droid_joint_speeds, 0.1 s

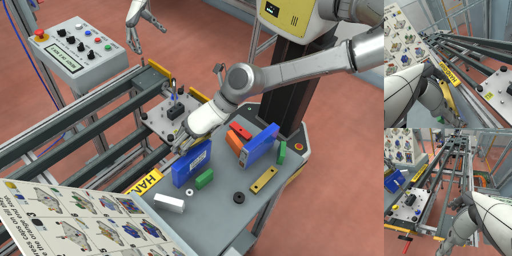R joints 44 65 -22 105 -96 83 -127, 564 -228 173, -26 46 -85, 96 -1 -30, 104, tips 9 -10 133, 25 112 135, 7 113 135, -11 113 131. L joints 104 63 -117 110 58 -33 89, 712 180 136, -2 -19 -98, -100 9 0, 95, tips 10 4 135, 25 -97 137, 6 -117 135, -12 -102 132. Torso joints 699. Base. Camera 1049 573 815, -41 -48 -78, -77 64 0

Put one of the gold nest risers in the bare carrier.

[0.00, 0.00, 0.00, 0.00, 0.00, 0.00, 0.00, 0.00, 0.000, 0.000, 0.000, 0.000, 0.000, 0.000, 0.000, 0.000, 0.000, 0.000, 0.000, 0.000, 0.01, -0.26, 0.17, 0.32, -0.37, -0.58, 0.84, 0.23, -0.005, 0.010, 0.000, 0.000, 0.000, 0.000, 0.000, 0.000, 0.000, 0.000, 0.000, 0.000, 0.001, 0.000, 0.000, 0.00]
